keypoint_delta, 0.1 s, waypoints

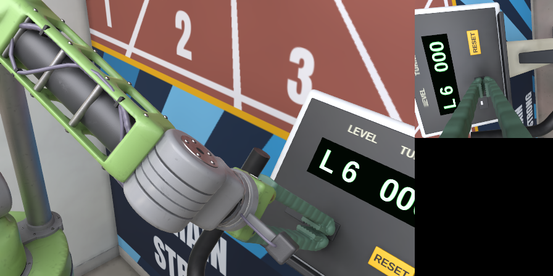R 154 465 544, 59 63 50, -48 78 -41, 0. Camera 1850, 0 49 87, 100 1 0

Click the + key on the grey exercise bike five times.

R496496498502500501497507496
